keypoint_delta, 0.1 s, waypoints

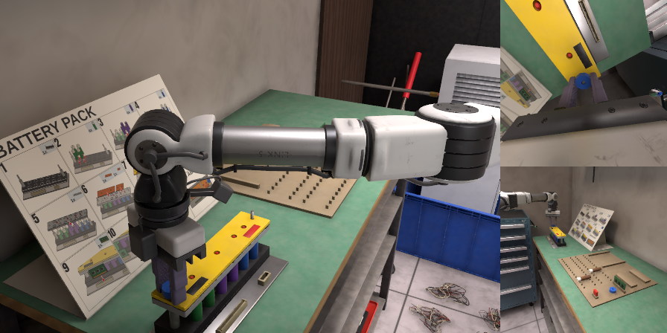R -110 460 528, 0 100 0, 69 0 -72, 25. Base. Camera 557, 0 45 89, 100 0 0

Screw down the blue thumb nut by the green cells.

R500501501522500503477500496 B500500500
